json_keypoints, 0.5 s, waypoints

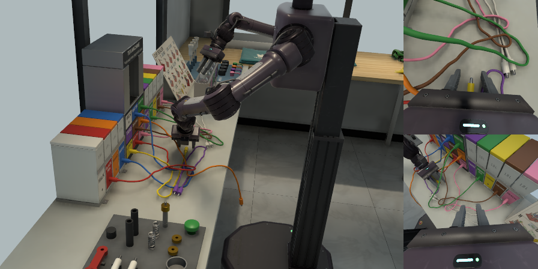R 443 -299 1015, 43 51 -75, 77 -64 0, 24. L 447 16 788, 5 -57 -82, -100 -7 0, 48. Base. Camera 183 1608 1620, 11 -89 -44, -99 -15 5
{"right": {"points": [391.2, -360.3, 1104.1, 425.5, -285.0, 1014.4, 459.6, -313.4, 1014.6]}, "left": {"points": [441.6, 84.1, 886.0, 413.0, 13.0, 787.5, 481.0, 18.1, 787.7]}, "base": [0.0, 0.0, 0.000]}

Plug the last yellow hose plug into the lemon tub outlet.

{"right": {"points": [391.3, -360.2, 1104.1, 425.6, -284.9, 1014.5, 459.6, -313.3, 1014.6]}, "left": {"points": [440.4, 84.1, 884.4, 423.9, 14.0, 785.9, 467.9, 17.4, 786.0]}, "base": [0.1, 0.0, 0.000]}
